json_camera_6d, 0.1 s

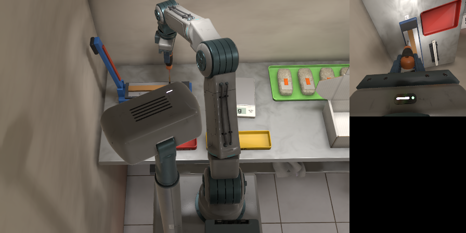R -26 -227 1588, -1 53 85, -17 83 -52, 31. Base. Camera 2315, -3 -54 -84
{"arm": {"position": [-0.026, -0.227, 1.588], "rotation": [0.985, 0.153, -0.081, -0.173, 0.835, -0.522], "gripper": 0.031}, "base": [0.000, 0.000, 0.000]}

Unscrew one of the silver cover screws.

{"arm": {"position": [-0.024, -0.226, 1.589], "rotation": [0.936, -0.296, 0.188, 0.351, 0.789, -0.505], "gripper": 0.022}, "base": [0.000, 0.000, 0.000]}
